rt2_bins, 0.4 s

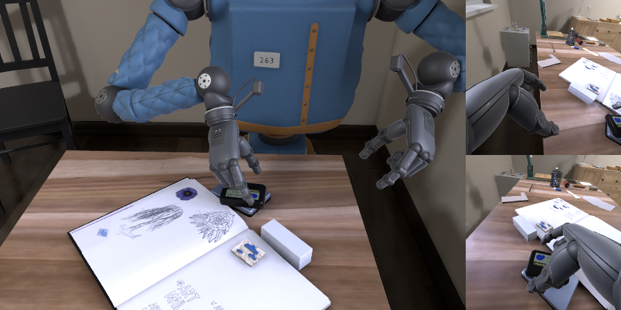R 478 -88 53, 8 48 -87, 96 -26 -6, 54, tips 16 -2 124, 28 94 125, 6 44 75, -13 40 67. L 504 150 119, 7 -64 -76, -97 -21 8, 49, tips 17 -2 124, 28 -91 125, 6 -44 75, -13 -40 67. Camera 1109 -91 570, -82 -4 -58, -4 100 -1

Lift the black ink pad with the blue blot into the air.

0 128 132 121 128 128 128 112 128 128 128 128 128 128 128 128 128 128 128 128 128 128 128 128 128 128 125 128 128 128 128 128 128 128 128 128 128 128 128
